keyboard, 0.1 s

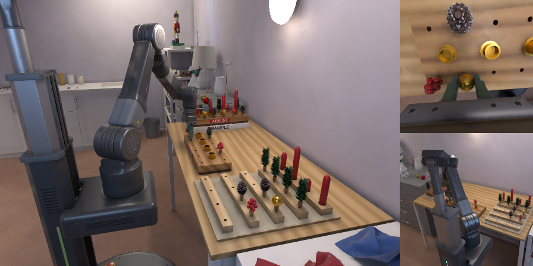R -56 470 1250, 0 100 0, 23 0 -97, 32. Base. Camera 550, 0 35 94, 100 1 0

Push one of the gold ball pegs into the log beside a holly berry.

> z14
